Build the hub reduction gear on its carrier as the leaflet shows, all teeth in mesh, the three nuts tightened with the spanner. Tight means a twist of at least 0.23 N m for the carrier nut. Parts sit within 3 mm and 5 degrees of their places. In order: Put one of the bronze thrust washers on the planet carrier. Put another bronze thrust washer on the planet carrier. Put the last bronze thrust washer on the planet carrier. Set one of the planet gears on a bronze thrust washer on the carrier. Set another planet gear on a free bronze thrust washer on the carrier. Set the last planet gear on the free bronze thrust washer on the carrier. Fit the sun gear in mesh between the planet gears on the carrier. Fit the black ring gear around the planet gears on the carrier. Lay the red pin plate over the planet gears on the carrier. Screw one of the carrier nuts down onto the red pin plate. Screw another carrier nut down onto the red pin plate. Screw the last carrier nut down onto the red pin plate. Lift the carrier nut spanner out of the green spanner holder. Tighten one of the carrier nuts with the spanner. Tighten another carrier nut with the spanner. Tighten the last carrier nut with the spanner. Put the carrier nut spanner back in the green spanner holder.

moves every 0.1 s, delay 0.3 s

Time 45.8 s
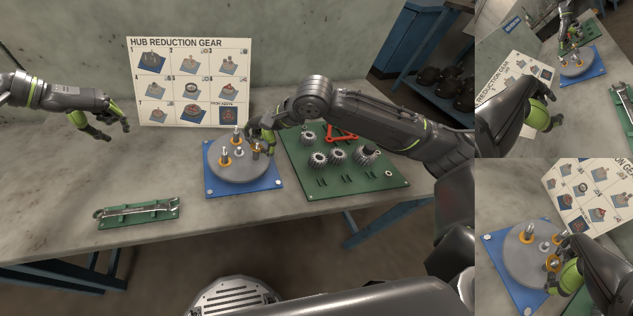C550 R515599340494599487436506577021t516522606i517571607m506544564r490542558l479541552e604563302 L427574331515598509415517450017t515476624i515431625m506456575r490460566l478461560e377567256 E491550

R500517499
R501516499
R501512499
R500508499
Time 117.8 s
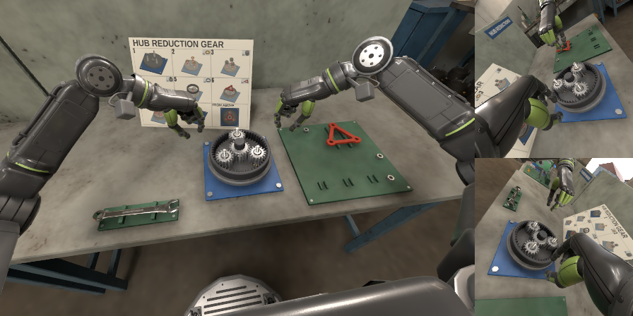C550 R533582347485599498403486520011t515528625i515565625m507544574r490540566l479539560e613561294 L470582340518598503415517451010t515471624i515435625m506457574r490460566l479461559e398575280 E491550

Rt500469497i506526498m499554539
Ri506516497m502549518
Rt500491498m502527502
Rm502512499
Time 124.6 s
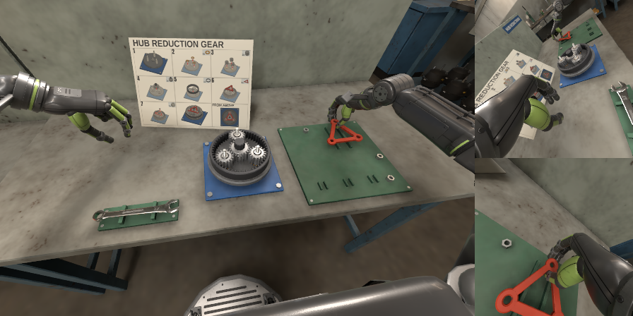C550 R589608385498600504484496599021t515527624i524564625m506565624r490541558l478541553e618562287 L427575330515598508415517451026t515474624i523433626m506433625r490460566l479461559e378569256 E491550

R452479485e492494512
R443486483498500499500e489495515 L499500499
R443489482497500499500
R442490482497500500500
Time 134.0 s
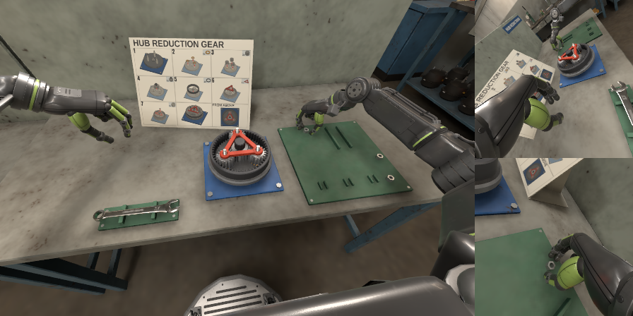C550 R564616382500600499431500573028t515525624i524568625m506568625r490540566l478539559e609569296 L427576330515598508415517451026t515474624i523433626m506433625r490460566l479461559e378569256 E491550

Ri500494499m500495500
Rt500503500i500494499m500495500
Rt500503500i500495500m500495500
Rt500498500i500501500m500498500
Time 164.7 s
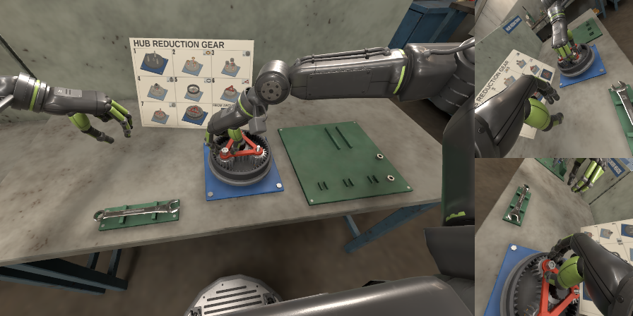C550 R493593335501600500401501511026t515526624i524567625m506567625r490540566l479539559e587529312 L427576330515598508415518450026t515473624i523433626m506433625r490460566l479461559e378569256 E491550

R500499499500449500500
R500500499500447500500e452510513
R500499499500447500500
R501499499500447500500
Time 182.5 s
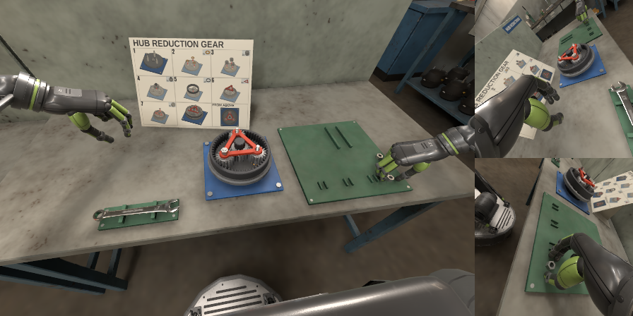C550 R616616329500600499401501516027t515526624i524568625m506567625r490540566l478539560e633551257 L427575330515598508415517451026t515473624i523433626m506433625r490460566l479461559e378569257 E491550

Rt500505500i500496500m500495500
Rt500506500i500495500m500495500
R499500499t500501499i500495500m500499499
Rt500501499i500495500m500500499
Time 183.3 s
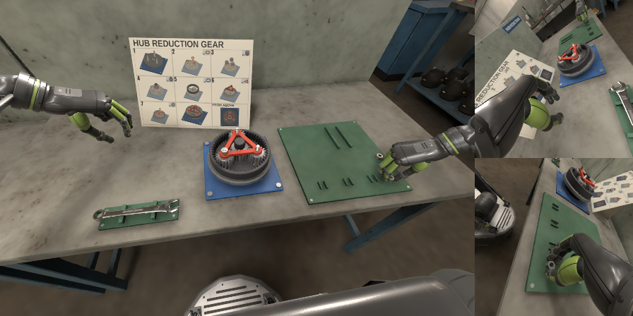C550 R616616329501600499401501516013t515530625i524558626m506559625r490540566l478539560e633551257 L427575330515598508415517451026t515473624i523433626m506433625r490460566l479461559e378569257 E491550

Rt501514496i499494498m499493497r500500497l501501497
Rr500500497
Rr500500497l500500498
Rr500500497l500500498
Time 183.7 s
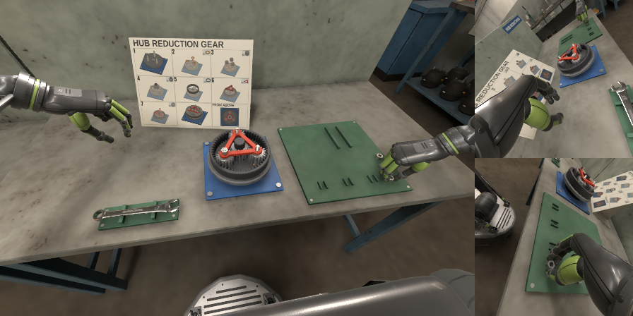C550 R616616329501600499401501516010t515534625i524560625m507557626r490540564l479539557e633551257 L427575330515598508415517450026t515473624i523433626m506433625r490460566l479461559e378569257 E491550

R499495499
R499487499i499493497r500501497l500501498
R499473500t501510497i499494498m500495498l500501498
R499461499t500509497m500496498l500501498
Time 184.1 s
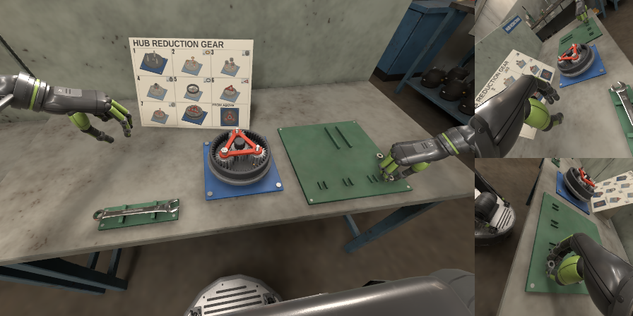C550 R616616329501600499401501516009t515534625i524560626m506557625r490540560l479540555e633551257 L427575330515598508415517450026t515473624i523433626m506433625r490460566l479461559e378569257 E491550

R493457500500499500500r500501499
R484460503500498500500
R468469507500497500500t501511497m500495498r499501499
R451479512500496500500t501509498i499495499m500496499r499501499
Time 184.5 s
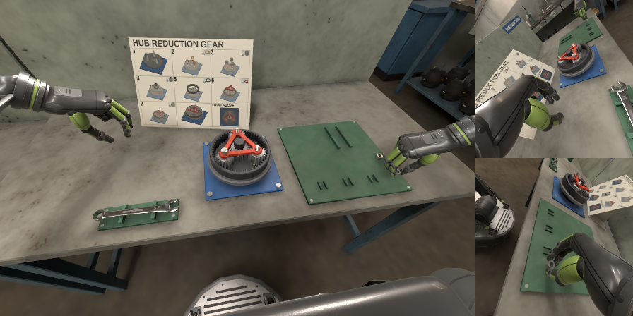C550 R616605329500600499401501516010t515533625i524560625m506557625r490541557l478541552e633551256 L427575330515598508415517450026t515473624i523433626m506433625r490460566l479461559e378569257 E491550

R441488514499495500500
R438492515500495500500m500496498
R437493515500495500500t500511497i499494498m500495497r500501499
R437493515500495500500
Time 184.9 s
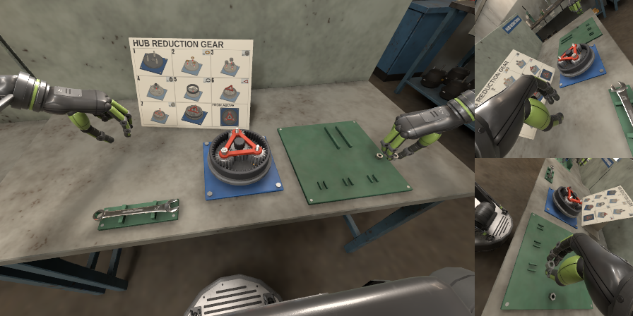C550 R602592332500600499401501512010t515533625i524560625m506557625r490542557l478541552e632548260 L427575330515598508415517451026t515473624i523433626m506433625r490460566l479461559e378569257 E491550

R437493515500495501500t501513496i499493497m500495497e482480536
R438494515501495501500e478480537
R438493515501495501500e474482538
R438494515501495501500e469484540
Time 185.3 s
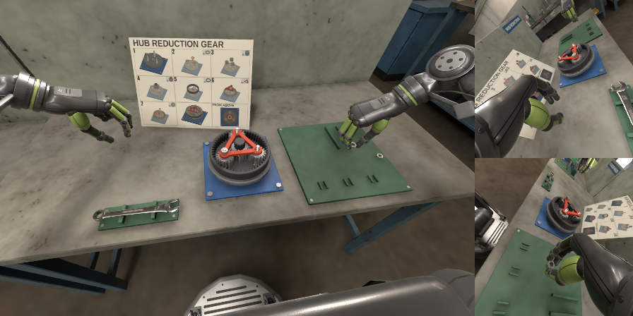C550 R579590338501600498400501505010t515533625i524559626m506557625r490543556l478541551e627541273 L427575330515598508415517450026t515473624i523433626m506433625r490460566l479461559e378569257 E491550

R437494516501495501500e464485540
R437493515500495501500e460488539
R438493515500495501500e457491536
R438493515501495501500e453493534
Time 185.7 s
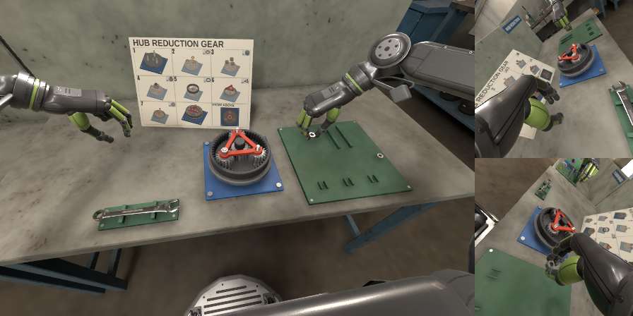C550 R549587345501600499400501496009t515533625i524559625m507557625r490543556l478541551e616532290 L427575330515598508415517450026t515473624i523433626m506433625r490460566l479461559e378569256 E491550

R441495514501496500500e451495530
R444498513501496500500e452501526
R455503511501496501500e459504520
R471510507
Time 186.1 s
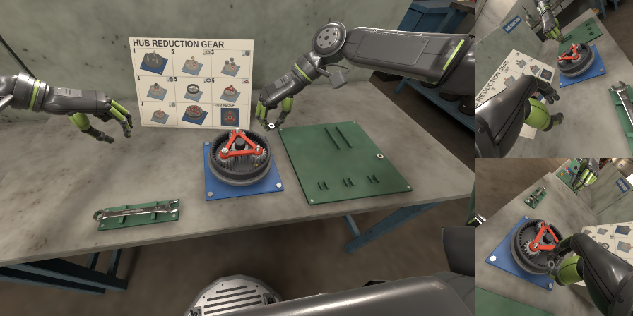C550 R525585351501600498401500489009t515533625i524559625m507557625r490543556l478541551e597528306 L427576330515598508415517450026t515473624i523433626m506433625r490460566l479461559e378569256 E491550

R486510504501499501500
R496505501t501511497i498494498m499495498l500500499
Rt501509498i499495499
hold
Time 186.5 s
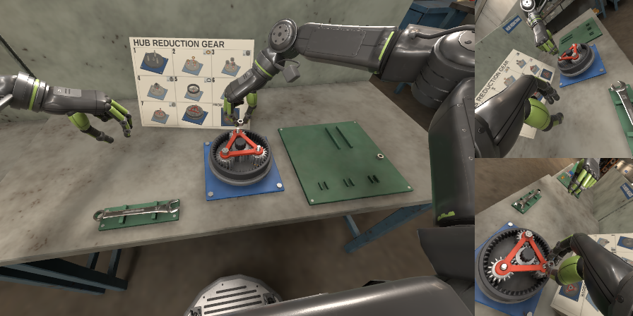C550 R502586356501600499401501483009t515533625i524559625m507557625r490543556l478541551e580529314 L428576330515598508415518450026t515473624i523433626m506433625r490460566l479461559e379569256 E491550

Rm500496499
Rr500500501l501500501
hold
hold
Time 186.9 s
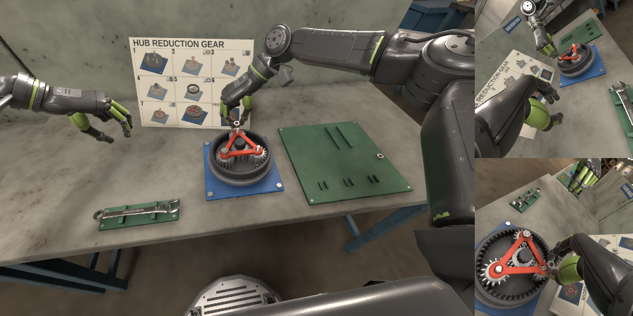C550 R500588357500600499402500483010t515533625i524559626m506557625r490543556l478541551e578530315 L427575330515598508415518451026t515473624i523433626m506433625r490460566l479461559e378569256 E491550

hold
R503501499
R503503499500501500500
R502504499
R501504499
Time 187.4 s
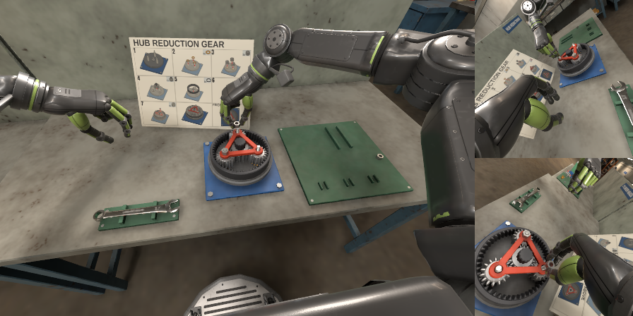C550 R500588357500600499402500483010t515533625i524559626m506557625r490543557l478541551e579530315 L427576330515598508415518450026t515473624i523433626m506433625r490460566l479461559e378569256 E491550

R501504499
R501504499
R501503499
R501503499
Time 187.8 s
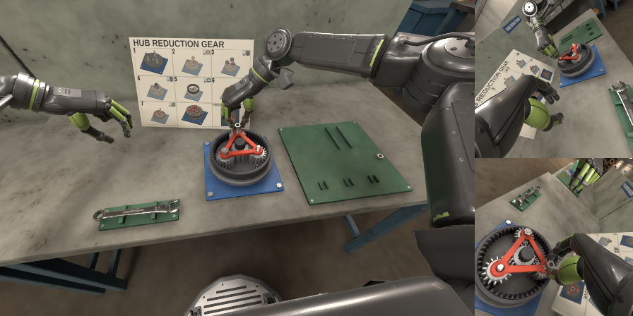C550 R501590357500600499401500483010t515533625i524559626m506557625r490543557l478541551e579531315 L427576330515598508415518451026t515473624i523433626m506433625r490460566l479461559e378569256 E491550

R501502499
hold
Rt501510497i498493498m500495498r500500499
Rt501512496i498493497m500494497
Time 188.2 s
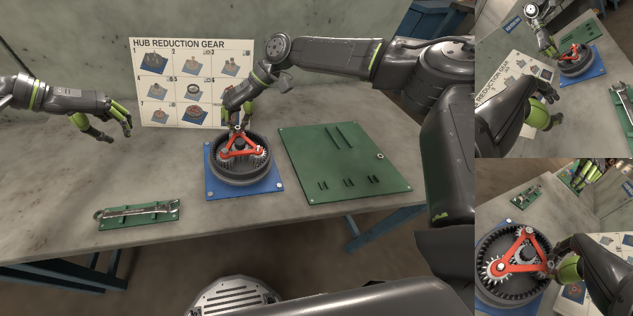C550 R501592357500600499401500484010t515533625i524560626m506557625r490543557l478541551e579532315 L427576330515598508415518451026t515473624i523433626m506433625r490460566l479461559e378569256 E491550

R501501499500503500500l500500499
R501501499500521499500e508486494
R502501500500539499500
R502500499500544500500m499496498e503457484
R501501499500543500500
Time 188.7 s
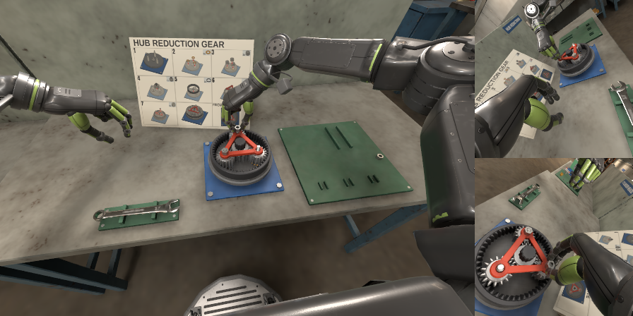C550 R501592357500600499401500489009t515533625i524559625m507556625r490543556l478541551e580532315 L427576330515598508415518450026t515473624i523433626m506433625r490460566l479461559e378569256 E491550

R500501499500539500500
R501500499500531500500e463454483
R501500499500523499500e473473489
R501500499500520499500e484488495
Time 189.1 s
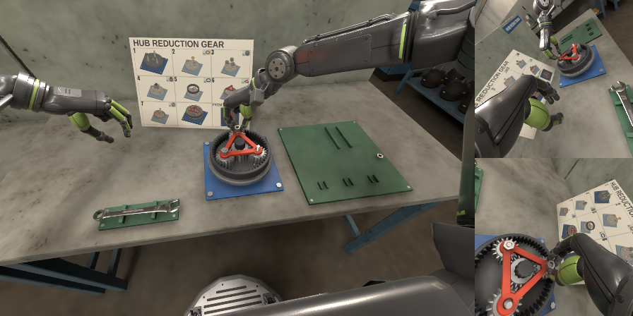C550 R501592357500600499414501550009t515533625i524559625m506556624r490543556l478541551e580514309 L427575330515598508415517451026t515473624i523433626m506433625r490460566l479461559e378569256 E491550

R501500500500519500500e488493498
R501500500501519500500e488495499
R501501499501524499500e489498501
R500501499500532499500e491506506
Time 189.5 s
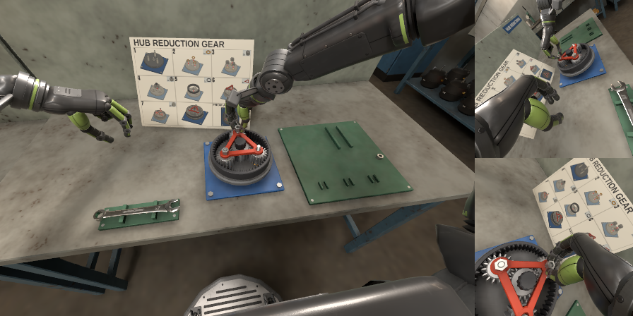C550 R501592357500600498434501575009t514533625i523558625m506556624r490543556l478541551e570500303 L427575330516598508415518451026t515473624i523433626m506433625r490460566l479461559e379569256 E491550

R500501500500540500500e491514512
R500500500501547500500e488522517
R500500500501551499500e482529521
R500501500500554499500e475534522
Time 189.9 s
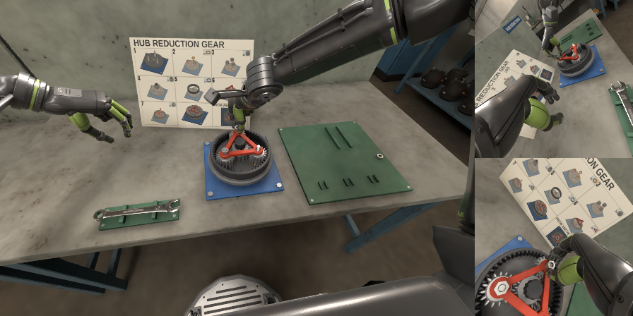C550 R501592357500600499465501594009t514533625i523558625m506556624r490543556l478541551e565500304 L427576330516598508415518451026t515473624i523433626m506433625r490460566l479461559e378569256 E491550

R500500500500555500500e473540522
R500500499500555500500e469540518
R501501499499555500500t505514497i499496499
R501501499499555499500e458520503
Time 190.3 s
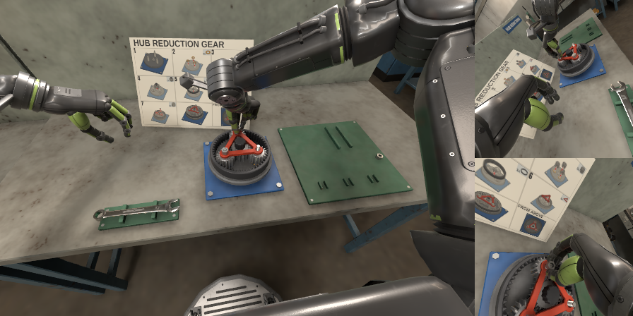C550 R501592357500600500547500588009t513532625i523557624m506556624r490543556l478541551e558511312 L427575330515598508415518450026t515473624i523433626m506433625r490460566l479461559e378569257 E491550

R500501499499554499500
R500501500500555500500
R501502500500553500500t505511497
R502501499499536500500t502504499i500497499m500497499e480518498
